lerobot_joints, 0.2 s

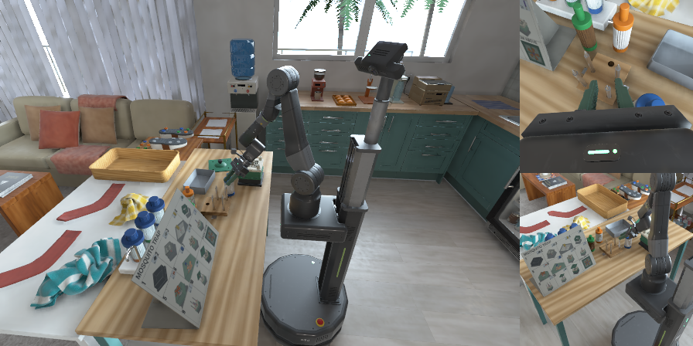R joints 30 28 112 75 41 59, 452 -85 147, 63 36 -69, 50 -87 0, 28. Torso joints 514. Base. Camera 203 939 876, 7 -84 -55, -100 -8 0
{"j1.pos": 30.3, "j2.pos": 27.7, "j3.pos": 112.4, "j4.pos": 75.4, "j5.pos": 40.8, "j6.pos": 58.6, "grip.pos": 26, "t1.pos": 514.5, "forward.pos": 0.0, "left.pos": 0.0, "turn_left.pos": 0.0}

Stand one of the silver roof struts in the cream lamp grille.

{"j1.pos": 30.3, "j2.pos": 29.5, "j3.pos": 112.2, "j4.pos": 77.4, "j5.pos": 40.3, "j6.pos": 56.1, "grip.pos": 26, "t1.pos": 514.4, "forward.pos": 0.0, "left.pos": 0.0, "turn_left.pos": 0.0}
